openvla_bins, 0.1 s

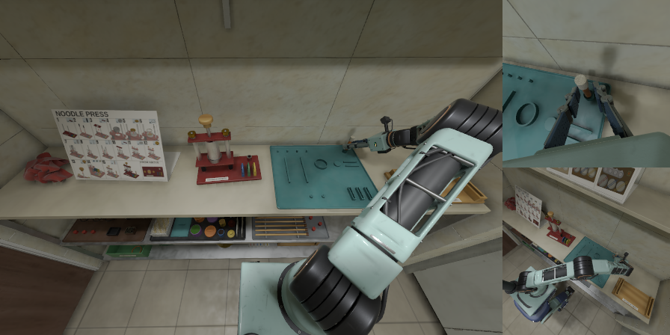R 493 -112 834, -34 -1 94, 88 -37 31, 32. Base. Camera 615, 0 -65 -76

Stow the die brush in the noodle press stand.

128 128 128 128 128 128 15 128 128 128
